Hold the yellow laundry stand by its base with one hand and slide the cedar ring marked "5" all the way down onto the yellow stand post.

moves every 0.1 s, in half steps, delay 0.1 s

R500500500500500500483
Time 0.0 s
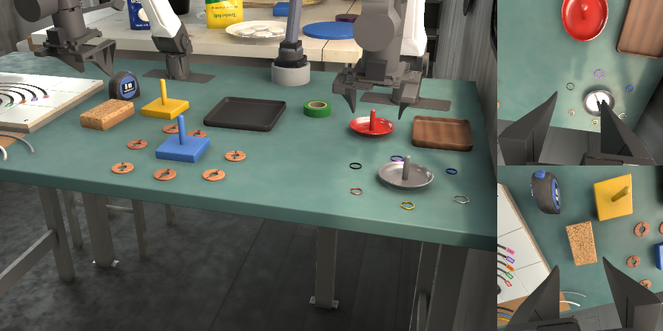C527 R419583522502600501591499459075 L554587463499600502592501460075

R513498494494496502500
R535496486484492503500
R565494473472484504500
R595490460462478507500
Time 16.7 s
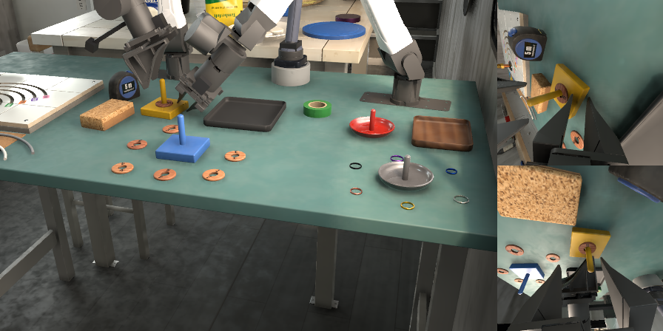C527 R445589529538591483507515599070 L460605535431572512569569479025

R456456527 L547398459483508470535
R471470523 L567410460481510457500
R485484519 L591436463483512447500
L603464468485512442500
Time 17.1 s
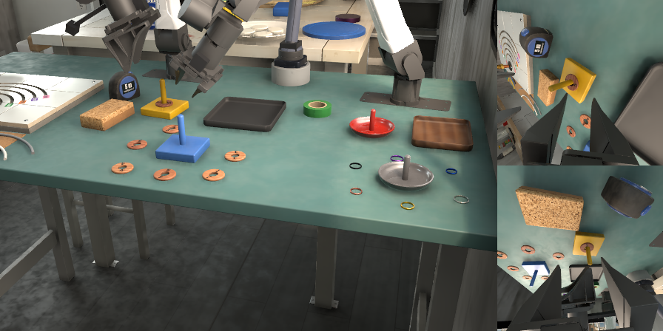C527 R437581530537592487506512599070 L462592530438578510574562473054

L603482474490510443500
L587496483493508454500
hold
hold
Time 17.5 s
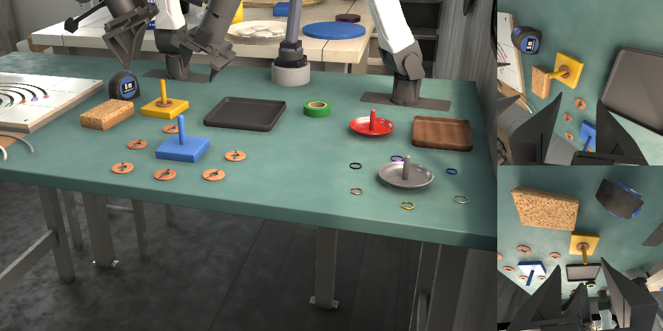C527 R437580532538592490504509599070 L472584527455589507583545467060

L527520494
hold
hold
hold
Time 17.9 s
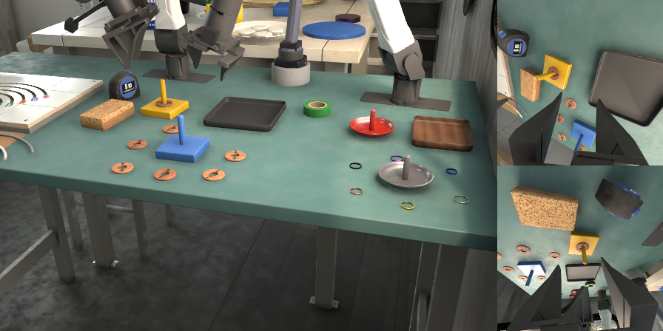C527 R437580532538592490504509600070 L477585527462592508586538466060

hold
hold
hold
hold
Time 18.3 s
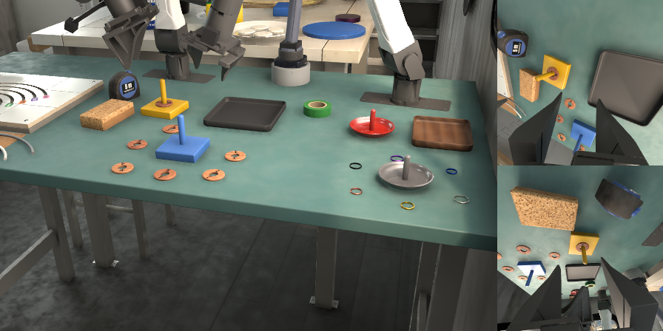C527 R437580532538592490504509600070 L477585527463592508586538466060

hold
hold
hold
hold
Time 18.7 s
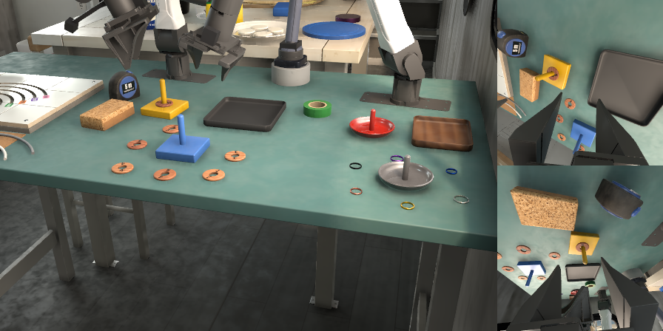C527 R437580532538592490504509600070 L477585527463592508586538465060

done
